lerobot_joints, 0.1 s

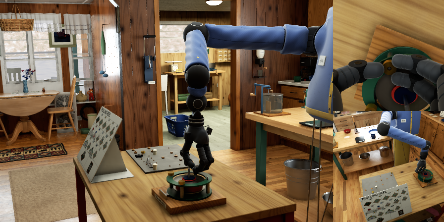R joints 97 13 -114 98 -69 1 55, 722 45 934, 3 -3 -100, -50 86 -4, 10, tips 0 -18 157, 15 14 160, -15 15 160. Torso joints 804. Base. Camera 1014 1394 1396, -13 -98 -17, -99 14 -3
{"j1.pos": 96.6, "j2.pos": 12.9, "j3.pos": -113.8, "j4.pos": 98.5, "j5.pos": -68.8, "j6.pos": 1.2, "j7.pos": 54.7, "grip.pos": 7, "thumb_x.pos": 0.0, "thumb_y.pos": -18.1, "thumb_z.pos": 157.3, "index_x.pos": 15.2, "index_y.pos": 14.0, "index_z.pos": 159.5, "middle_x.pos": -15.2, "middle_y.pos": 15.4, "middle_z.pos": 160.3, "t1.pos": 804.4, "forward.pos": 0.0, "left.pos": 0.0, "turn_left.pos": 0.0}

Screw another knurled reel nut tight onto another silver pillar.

{"j1.pos": 94.6, "j2.pos": 13.2, "j3.pos": -110.9, "j4.pos": 96.9, "j5.pos": -71.8, "j6.pos": 1.4, "j7.pos": 80.1, "grip.pos": 0, "thumb_x.pos": 0.0, "thumb_y.pos": -13.3, "thumb_z.pos": 155.7, "index_x.pos": 15.2, "index_y.pos": 12.1, "index_z.pos": 158.5, "middle_x.pos": -15.2, "middle_y.pos": 11.6, "middle_z.pos": 158.3, "t1.pos": 803.6, "forward.pos": 0.1, "left.pos": 0.0, "turn_left.pos": 0.0}
